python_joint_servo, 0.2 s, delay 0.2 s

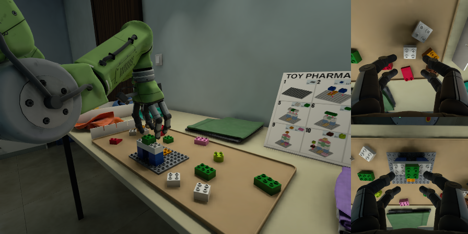R joints -31 -12 24 106 119 144 57, 395 -29 869, 14 1 -99, -8 100 0, 59, tips 19 -38 147, 18 37 146, -18 30 146, -18 -29 147. L joints 4 -3 33 74 41 -118 -56, 525 223 817, 14 -1 -99, 4 100 0, 54, tips 18 35 146, 18 -35 147, -18 -35 147, -18 35 147. Torso joints 740. Base. Camera 118 -455 1031, 63 74 -24, 75 -66 -3
right.servo_j([-0.534, -0.204, 0.422, 1.846, 2.081, 2.514, 0.998])
right.gripper.move(0.059)
right.move_thumb(0.019, -0.038, 0.147)
right.move_index(0.018, 0.037, 0.146)
right.move_middle(-0.018, 0.030, 0.146)
right.move_ring(-0.018, -0.029, 0.147)
left.servo_j([0.065, -0.057, 0.570, 1.297, 0.708, -2.058, -0.982])
left.gripper.move(0.054)
left.move_thumb(0.018, 0.035, 0.146)
left.move_index(0.018, -0.035, 0.147)
left.move_middle(-0.018, -0.035, 0.147)
left.move_ring(-0.018, 0.035, 0.147)
torso.move(0.740)
base.move(0.000, 0.000, 0.000)

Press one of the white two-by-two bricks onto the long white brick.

right.servo_j([-0.408, -0.328, 0.510, 1.906, 2.117, 2.537, 0.633])
right.gripper.move(0.055)
right.move_thumb(0.018, -0.035, 0.147)
right.move_index(0.018, 0.035, 0.147)
right.move_middle(-0.018, 0.035, 0.147)
right.move_ring(-0.018, -0.035, 0.147)
left.servo_j([0.065, -0.057, 0.570, 1.297, 0.707, -2.058, -0.982])
left.move_index(0.018, -0.036, 0.146)
left.move_ring(-0.018, 0.035, 0.146)
